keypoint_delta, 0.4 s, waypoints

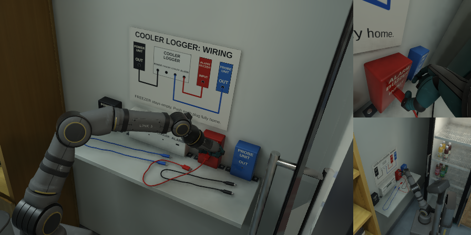R 170 670 892, 11 89 44, 97 0 -25, 13, tips 14 21 91, 14 58 91, 5 36 62. Base. Camera 746, 4 51 86, 100 -7 0

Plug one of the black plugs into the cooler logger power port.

R536485496459521426469521456t500499500i500500500m500500500 B500500500
